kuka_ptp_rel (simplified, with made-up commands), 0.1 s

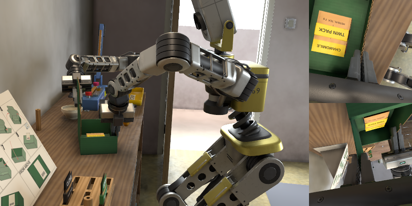R joints 80 33 -76 65 -50 72 -70, 545 -67 842, -9 82 -57, -100 -9 3, 5. L joints 116 29 -129 109 -62 36 -27, 415 41 761, 3 -42 -91, -100 -8 0, 3. Torso joints 232. Base. Camera 503 1254 1203, -18 -95 -26, -98 17 5

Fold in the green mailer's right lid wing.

R: GRIP(0.4)
L: PTP_REL {A1 0.01, A2 0.06, A3 0.00, A4 0.05, A5 -0.02, A6 -0.01, A7 -0.02}
L: GRIP(35.8)
